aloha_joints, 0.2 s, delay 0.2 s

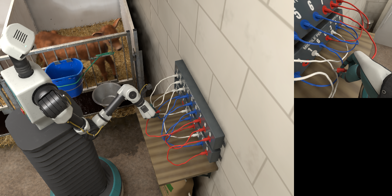R joints 15 -2 104 -30 -94 113, 498 -309 114, 62 10 -78, -24 -92 -31, 2, tips 11 36 124, 16 59 126, 7 45 63, -10 43 55, -22 42 51. Torso joints 427. Base. Camera -142 -1088 1350, 40 54 -74, 76 -64 -5
[0.265, -0.037, 1.809, -0.531, -1.647, 1.968, 0.02, 0.011, 0.036, 0.124, 0.016, 0.059, 0.126, 0.007, 0.045, 0.063, -0.010, 0.043, 0.055, -0.022, 0.042, 0.051, 0.427, 0.000, 0.000, 0.000]

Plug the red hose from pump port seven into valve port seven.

[0.262, -0.034, 1.816, -0.527, -1.651, 1.965, 0.00, 0.015, 0.053, 0.119, 0.019, 0.043, 0.120, 0.007, 0.045, 0.063, -0.010, 0.043, 0.055, -0.021, 0.041, 0.051, 0.427, 0.000, 0.000, 0.000]
